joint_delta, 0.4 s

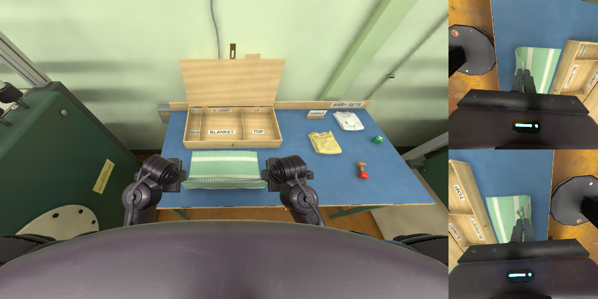R joints -23 15 -16 137 9 -96 -78, 348 -174 217, 26 0 -97, -97 0 -26, 4. L joints -26 -1 -3 137 -27 -97 -62, 346 175 217, 26 0 -97, 97 1 26, 4. Torso joints 888. Base. Head 0 57. Camera 122 0 785, 54 0 -84, 0 -100 0

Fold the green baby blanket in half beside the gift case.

R459502500495502519498498 L462512500495497519512496 B500500500
